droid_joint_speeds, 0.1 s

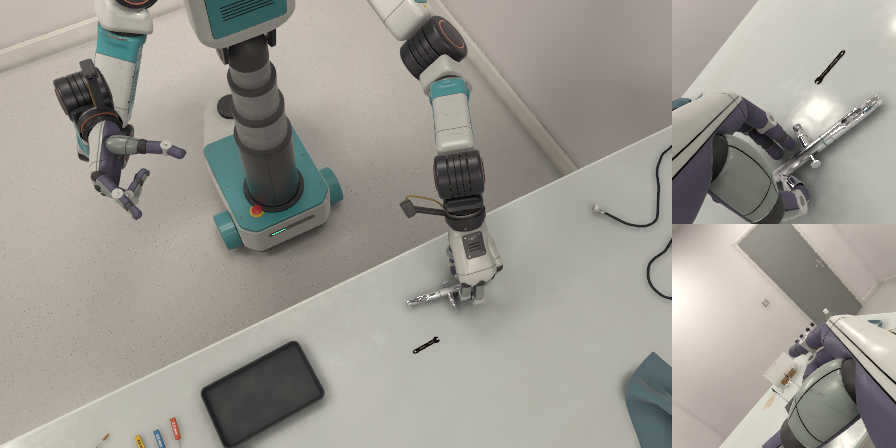R joints 18 28 25 142 38 -70 93, 490 -297 1177, 75 65 -5, 66 -75 4, 65, tips 15 -10 122, 16 103 119, 7 36 87, -9 31 78, -19 32 70. L joints 71 15 -48 58 36 -70 19, 748 104 917, 1 5 -100, -98 18 0, 37, tips 15 -22 122, 24 -74 123, 7 -74 123, -8 -31 74, -18 -31 66. Torso joints 368. Camera 1019 -265 1928, -42 20 -89, 45 89 -1

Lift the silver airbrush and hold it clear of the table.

[0.00, 0.00, 0.00, 0.00, 0.00, 0.00, 0.00, 0.30, 0.000, 0.000, 0.000, 0.000, 0.000, 0.000, 0.000, 0.000, 0.000, 0.000, 0.000, 0.000, 0.000, 0.000, 0.000, -0.02, 0.02, 0.00, 0.03, 0.00, 0.00, 0.01, 0.66, 0.002, -0.038, 0.000, -0.002, 0.015, 0.000, 0.000, 0.041, 0.000, 0.000, 0.007, 0.020, -0.001, -0.003, 0.042, 0.000]
